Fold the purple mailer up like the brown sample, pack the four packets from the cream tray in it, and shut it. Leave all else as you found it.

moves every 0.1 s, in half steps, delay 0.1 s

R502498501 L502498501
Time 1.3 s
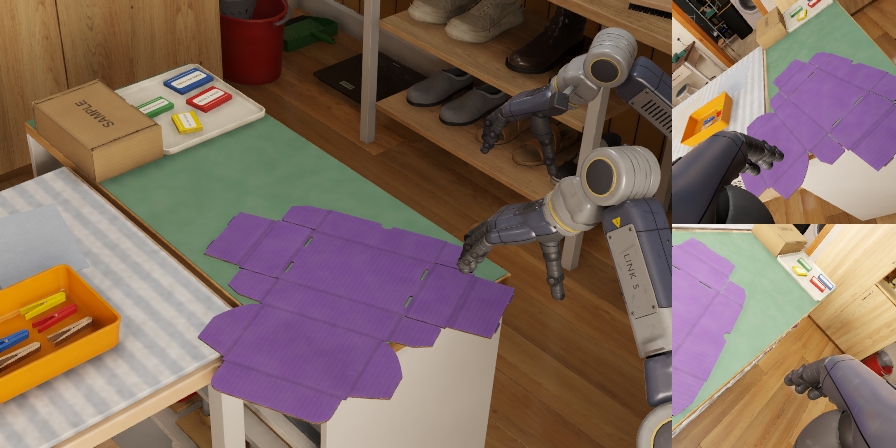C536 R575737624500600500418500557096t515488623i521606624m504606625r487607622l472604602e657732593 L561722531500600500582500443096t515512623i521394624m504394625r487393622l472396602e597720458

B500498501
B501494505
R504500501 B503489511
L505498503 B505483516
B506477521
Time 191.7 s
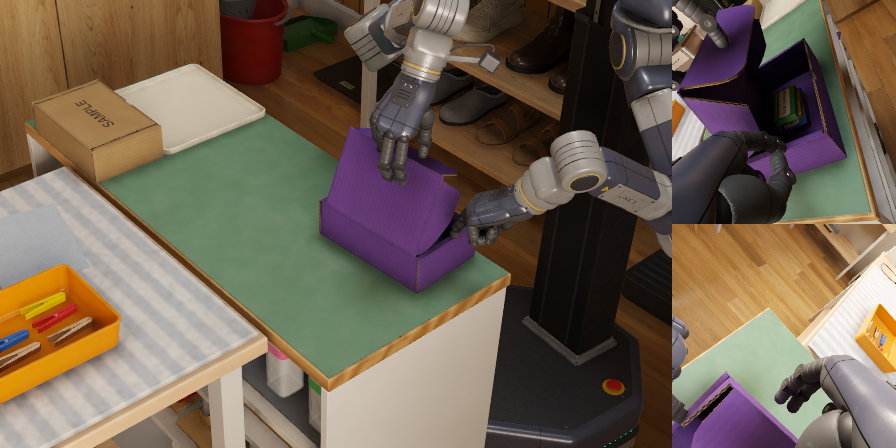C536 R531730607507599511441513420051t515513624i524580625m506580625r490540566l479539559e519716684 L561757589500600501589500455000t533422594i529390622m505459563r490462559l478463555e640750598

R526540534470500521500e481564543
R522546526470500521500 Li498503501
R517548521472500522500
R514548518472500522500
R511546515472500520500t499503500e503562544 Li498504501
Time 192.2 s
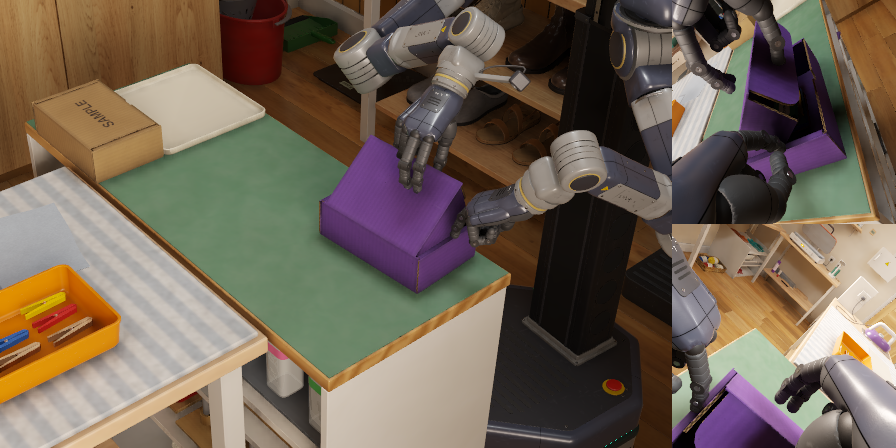C536 R537741614487598483442478421053t515512624i524580625m506580625r490540566l479539559e514733695 L561757589500600501589500455000t533422594i529389621m505459563r490462559l478463555e640750598

R506540510475500518500t499504500
R504534507479500515500t499505500
R504530507484500512500
R504524507488500507500t500505500 Li499506502
R504518507493500504500
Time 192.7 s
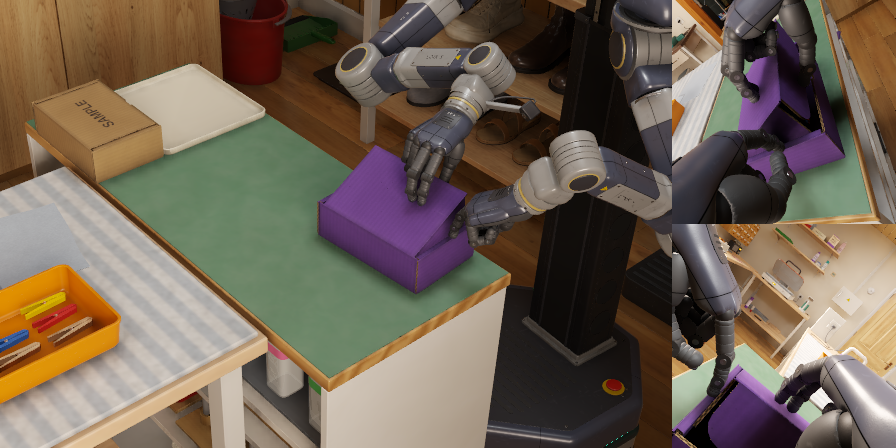C536 R539750616474590465447456428052t514513624i524580625m506580625r490540566l479539559e515746705 L561757589500600500589500455000t533422594i528388620m505459563r490462559l478463555e640750598

R501512504 Li499506503
Li499507503
hold
Rt501504500
R498504501502500499500t501503500m500499500 Li500508503
R499508504507500496500
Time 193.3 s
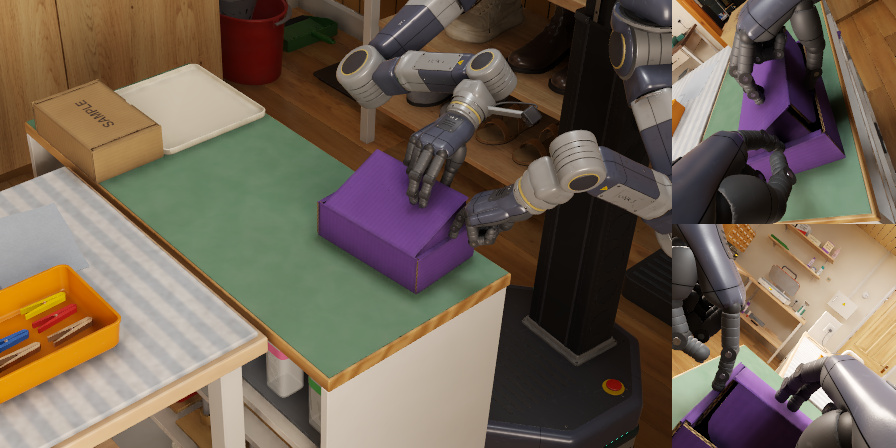C536 R540752616473589463447454428052t515514624i524581625m506581625r490540566l479539559e516748707 L561757589500600500589500455000t533422594i528389621m505459563r490462559l478463555e640750598

R500508506512498493500t501500500i500501500m500501500 Li500508503
R502506507520500487500t501498500m500502500 Li500509503
R506504510525500482500t500495501i500502500m500502500
R509504513525500482500t500495500
R511506513523500483500 Li499509503
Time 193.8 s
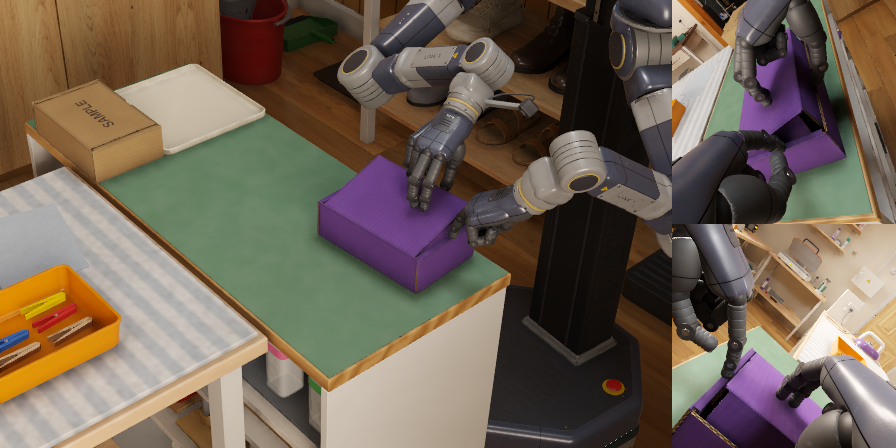C536 R541753618484596477444472422058t515512625i524585625m507586626r490540566l479539559e516746704 L561757589500600501590500456000t533422594i529389621m505459563r490462559l478463555e640750598

R513510514518500488500t500498500 Li499509503
R512514511510500492500m499496499 Li499510503
R508518510505500495500m499495499e499502504
R506518508 Li499510503
R503510505m500496500
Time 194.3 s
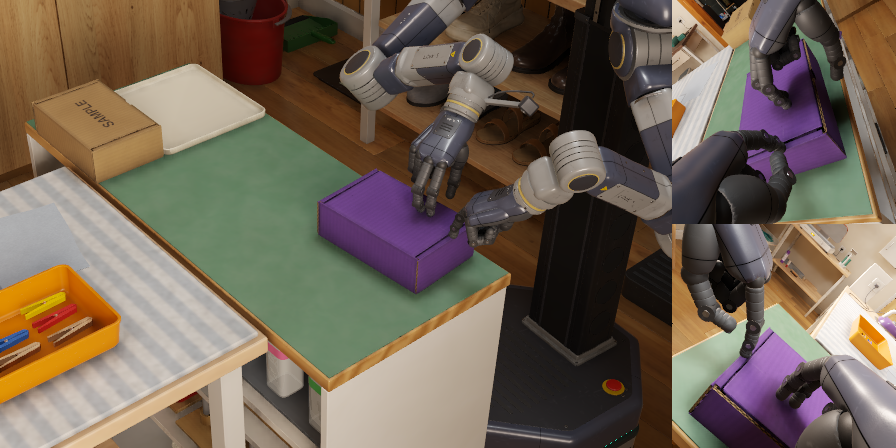C536 R544756622492599489442486420060t515510625i524584625m506584625r490540566l479539559e518745701 L561757589500600500590500456000t533422594i529389621m505459563r490462559l478463555e640750598

Ri500499500 Li499510503
hold
hold
R499486502 L501494502
R499472502t500499500i500501500m501500501 L503478503
R499464502m500503501 L508464502i500507502
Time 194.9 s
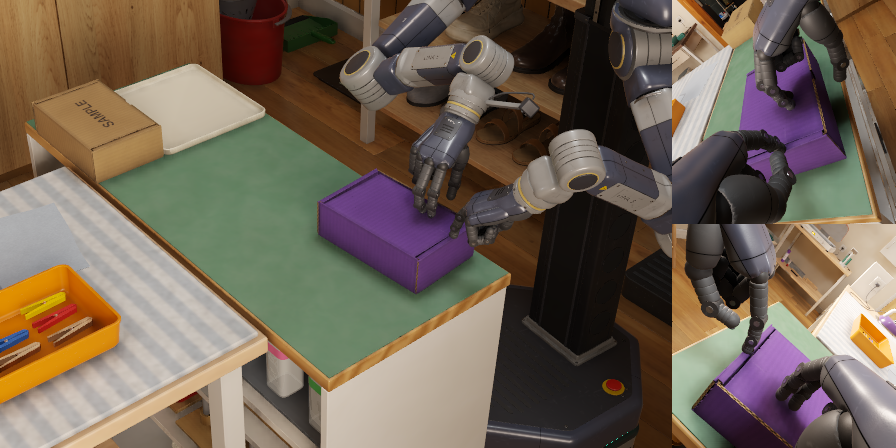C536 R544756622492599489442486420058t515510625i524584625m506582625r490540566l479539559e518745701 L561756589501600500590499456000t533422594i528393622m505459563r490462559l478463555e639749598

R500464506t500496499i500504500m500506500 L516456502i501496499e515460475
R495466517 L539454500i501492498e549446478
R491466529t500496500i500504500m500505500 L566454499i500492498e573444488
R487468540t500496500i500504500m500504500 L581458498e582452503
R482470553 L579464498i500498499e582450511
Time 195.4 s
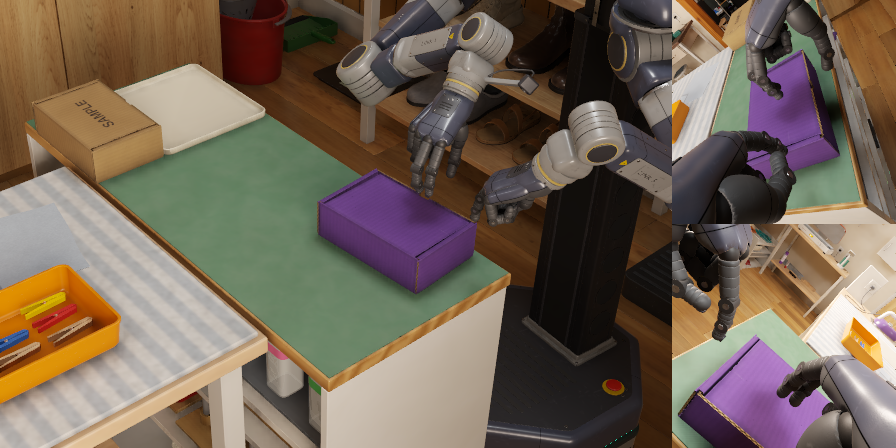C536 R543747625492599489442486420067t515506624i524588625m506588625r490540566l479539559e516741700 L570745588503600498589497456000t533422594i529392622m505459563r490462559l478463555e649738593

R475472566t500496500i500504500m500504500 L548478500e552464507
R470472575t500496500i500504500m500504500 L516492502
R466474584t500495500i500505500m500505500e471500546
R464474590e455482563
R465476596t500496500i500504500m500504500e443464578
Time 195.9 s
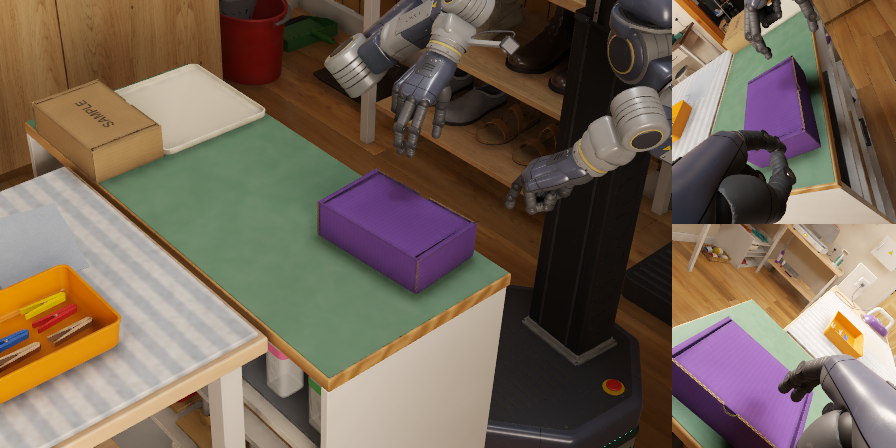C536 R536739643492599488442486420080t515500624i524594626m506594625r490540566l479539559e509742709 L581740587503600499589497455000t533422594i529390621m505460563r490462559l478463555e660731595

R468480591t500497500i500503500m500503500e444460587
R481488557e468472558
R495496519
hold
hold
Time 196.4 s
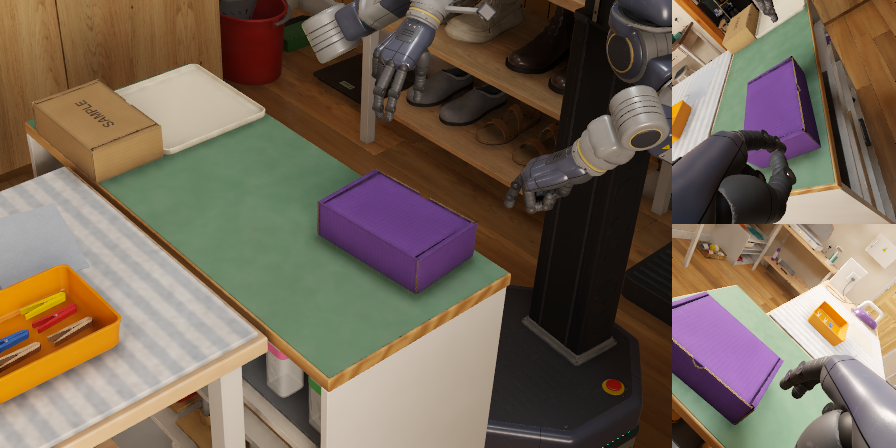C536 R529735661492599488442486420088t515495624i524598626m506598625r490540566l479539559e499735725 L581740588503600498589497455000t533422594i529390621m505459563r490462559l478463555e660731595

hold
hold
R499498504 L499498504
R499498504
hold
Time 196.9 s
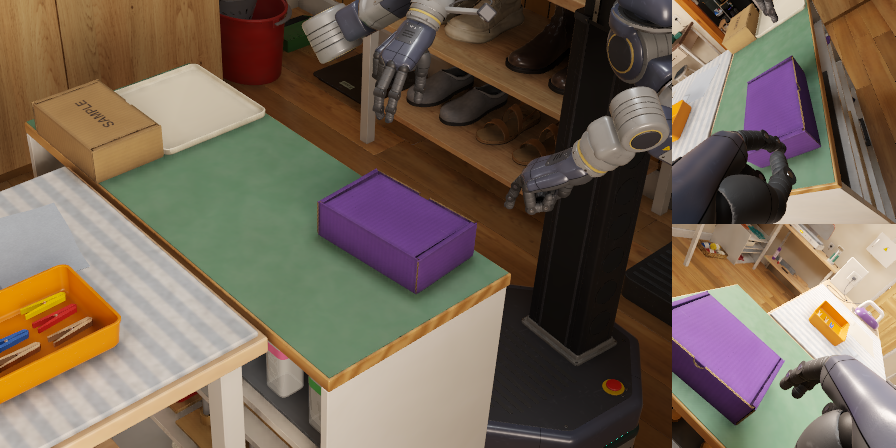C536 R529735660492599489442486420088t515495624i524598626m506598625r490540566l479539559e499735725 L581740588503600499589497455000t533422594i529390621m505460563r490462559l478463555e660731595

hold
Lt500501502m500500501
Lt499515515i498501501m500502513r500502504
Lt494544530i495503502m500490541r500501528l501504514
Lt487571529i493506504m499459557r497473557l500495540
Lt487567516m499436546r497440557l496461552
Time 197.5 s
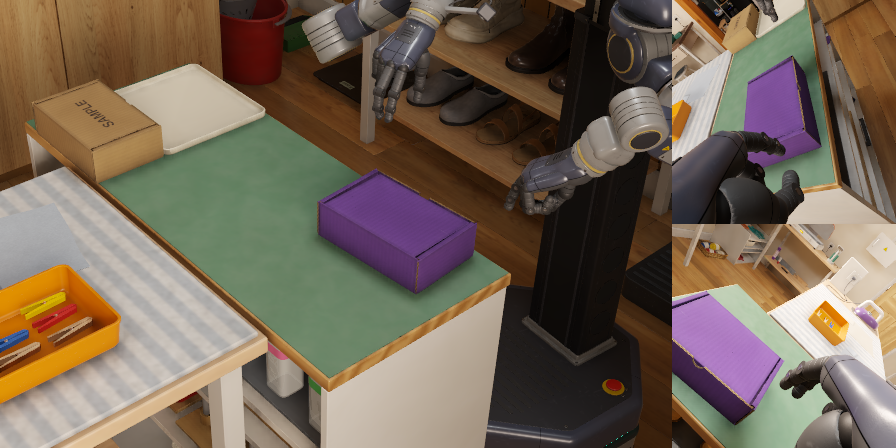C536 R529735660492599489442486420088t515495624i524598626m506598625r490540566l479539559e499735725 L581740588503600499589497455007t530448617i525392623m505459592r491466576l479466563e660731595

Lt488548500i497501501m499445521r497430533l493429531
Lt493526495m499470503l495443509
Lm500489499r500482498l496469494
Lt498506498r500495498l499491496
Ll500495498
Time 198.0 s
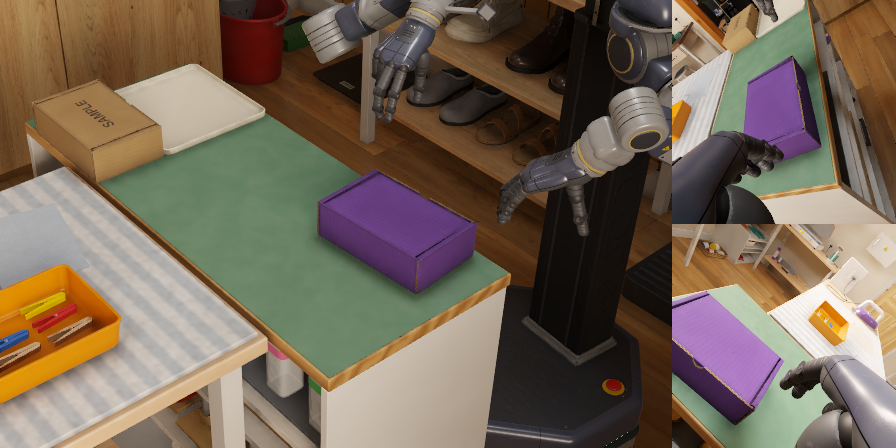C536 R529735660492599489442486420088t515495624i524598626m506598625r490540566l479539559e499735725 L581740588503600499589497455096t516511623i521394624m504395625r487395622l472399604e660731595

hold
hold
hold
hold
hold
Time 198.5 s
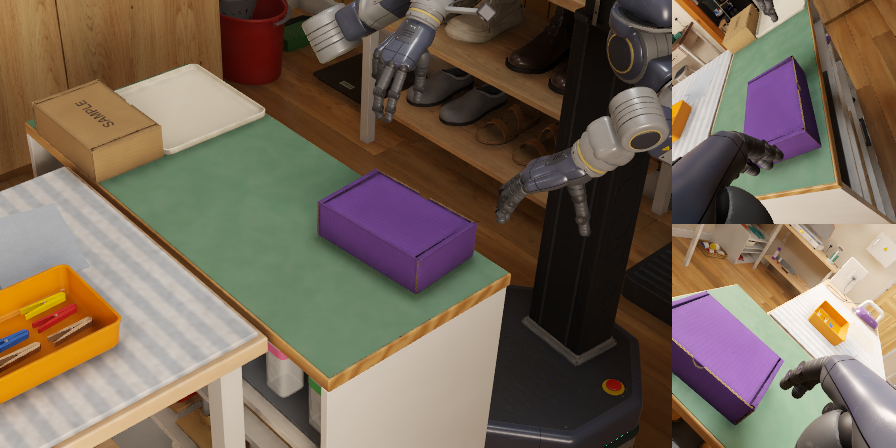C536 R529735660492599489442486420088t515495624i524598626m506598625r490540566l479539559e499735725 L581740588503600499589497455096t515512623i521394624m504394625r487393621l472396602e660731595

hold
hold
hold
hold
